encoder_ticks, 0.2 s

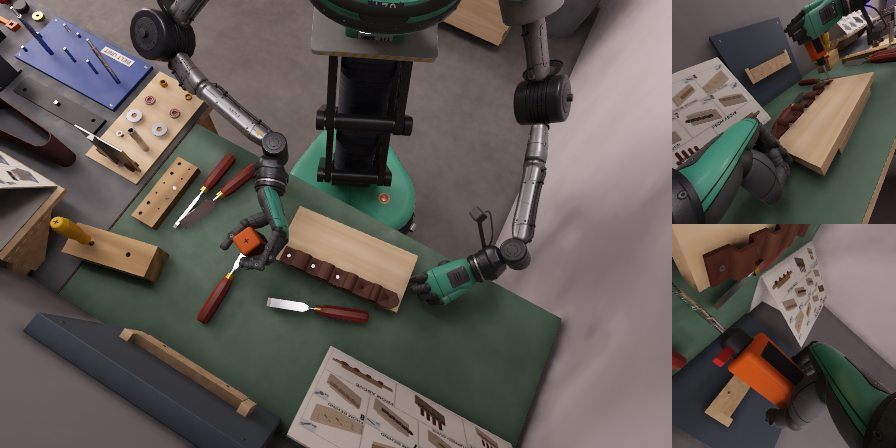R joints 25 52 -54 115 -40 -54 0, 545 -231 1008, 78 -62 -4, 62 78 -8, 31, tips 14 5 124, 19 48 120, 4 54 125, -13 68 122, -28 90 109. L joints 34 30 -34 66 98 -58 -61, 533 125 852, -3 -42 -91, -53 78 -34, 0, tips 21 -44 81, 18 -48 124, 6 -44 74, -10 -40 66, -22 -39 60. Torso joints 341. Base. Camera 718 -75 1732, -33 2 -94, -6 100 4
2330,2636,1433,3362,1590,1435,2051,31,14,5,124,19,48,120,4,54,125,-13,68,122,-28,90,109,2430,2386,1666,2794,3161,1390,1349,0,21,-44,81,18,-48,124,6,-44,74,-10,-40,66,-22,-39,60,341,0,0,2048

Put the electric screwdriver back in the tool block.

2319,2627,1427,3346,1552,1437,2067,29,14,7,124,19,47,120,4,54,125,-13,67,121,-28,90,109,2430,2386,1666,2794,3161,1390,1349,0,21,-44,81,17,-48,124,6,-44,74,-9,-40,66,-22,-39,60,341,0,0,2048
